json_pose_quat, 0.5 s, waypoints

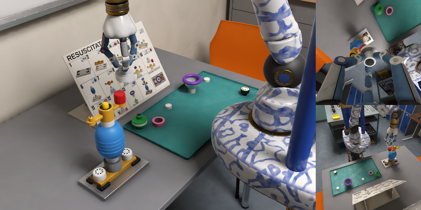R 427 245 362, 1 -1 -100, -90 -44 -1, 23, tips 0 -17 146, 19 11 147, -17 10 146. Base. Camera -248 896 833, 54 -64 -55, -78 -63 -3
{"arm": {"position": [0.427, 0.245, 0.362], "rotation": [0.001, 0.849, -0.529, 0.007], "gripper": 0.023, "thumb": [0.000, -0.017, 0.146], "index": [0.019, 0.011, 0.147], "middle": [-0.017, 0.010, 0.146]}, "base": [0.000, 0.000, 0.000]}

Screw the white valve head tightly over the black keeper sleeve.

{"arm": {"position": [0.430, 0.328, 0.340], "rotation": [-0.003, 0.904, -0.428, 0.006], "gripper": 0.008, "thumb": [0.000, 0.003, 0.135], "index": [-0.011, -0.004, 0.127], "middle": [0.013, -0.002, 0.126]}, "base": [0.000, 0.000, -0.001]}
